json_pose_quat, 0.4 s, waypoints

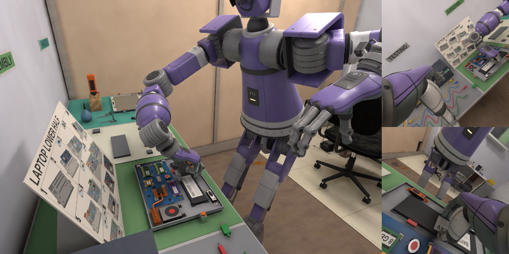R 369 9 31, -1 1 -100, -96 29 1, 37, tips 14 20 124, 24 71 124, 7 73 125, -10 43 56. L 322 381 316, 0 0 -100, -90 44 0, 96, tips 15 12 123, 21 -106 124, 4 -106 125, -13 -107 122. Base. Camera 750 538 528, -54 -72 -43, -80 60 -1
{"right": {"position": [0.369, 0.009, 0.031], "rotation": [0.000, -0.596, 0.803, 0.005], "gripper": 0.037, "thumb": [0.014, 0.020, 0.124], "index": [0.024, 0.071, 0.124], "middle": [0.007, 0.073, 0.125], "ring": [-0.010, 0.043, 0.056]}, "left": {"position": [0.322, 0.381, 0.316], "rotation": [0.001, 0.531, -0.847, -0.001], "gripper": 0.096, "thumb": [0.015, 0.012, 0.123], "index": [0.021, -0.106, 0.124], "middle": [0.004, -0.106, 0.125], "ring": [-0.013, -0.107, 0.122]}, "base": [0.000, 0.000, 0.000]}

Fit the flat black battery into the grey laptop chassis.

{"right": {"position": [0.369, 0.009, 0.030], "rotation": [-0.001, -0.595, 0.803, 0.004], "gripper": 0.058, "thumb": [0.015, 0.007, 0.125], "index": [0.024, 0.089, 0.126], "middle": [0.006, 0.088, 0.126], "ring": [-0.010, 0.041, 0.063]}, "left": {"position": [0.324, 0.381, 0.317], "rotation": [0.001, 0.534, -0.846, -0.002]}}
